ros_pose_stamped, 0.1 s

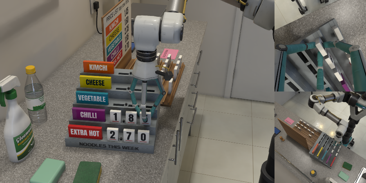R 446 -6 95, 0 1 -100, 80 60 1, 16, tips 0 -15 198, 12 7 199, -13 8 199. Base. Camera 227 921 728, 22 -84 -49, -97 -26 0
pose: {position: {x: 0.4458, y: -0.0056, z: 0.0946}, orientation: {x: 0.447, y: 0.895, z: 0.003, w: 0.001}}
gripper: {position: 0.0164}
thumb: {thumb_x: 0.0000, thumb_y: -0.0153, thumb_z: 0.1985}
index: {index_x: 0.0119, index_y: 0.0065, index_z: 0.1994}
middle: {middle_x: -0.0128, middle_y: 0.0075, middle_z: 0.1994}
base: {forward: 0.0000, left: 0.0000, turn_left: 0.000}

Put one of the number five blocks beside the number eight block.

pose: {position: {x: 0.4460, y: -0.0056, z: 0.0946}, orientation: {x: 0.447, y: 0.895, z: 0.004, w: 0.001}}
gripper: {position: 0.0294}
thumb: {thumb_x: 0.0000, thumb_y: -0.0273, thumb_z: 0.1985}
index: {index_x: 0.0229, index_y: 0.0125, index_z: 0.1994}
middle: {middle_x: -0.0238, middle_y: 0.0135, middle_z: 0.1994}
base: {forward: 0.0000, left: -0.0001, turn_left: 0.000}
